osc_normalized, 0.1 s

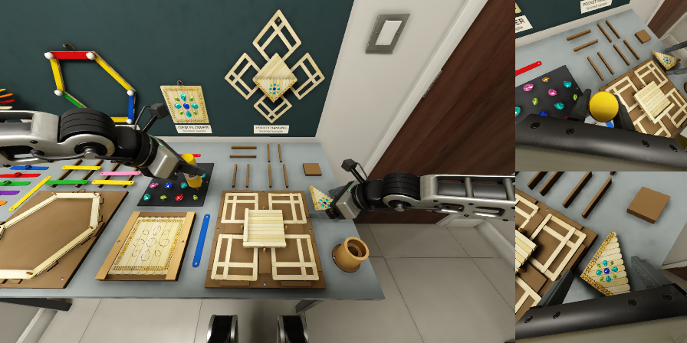R 420 -205 24, 41 40 -82, 70 -71 0, 104. L 439 163 160, 45 -45 -77, -70 -72 0, 36. Base. Head 0 46. Camera 121 0 471, 70 0 -72, 0 -100 0

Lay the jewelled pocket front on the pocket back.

[0.000, 0.000, 0.000, 0.000, 0.000, 0.000, -0.17, 0.000, 0.000, 0.000, 0.000, 0.000, 0.000, 0.43, 0.000, 0.000, 0.000, 0.000, 0.000]
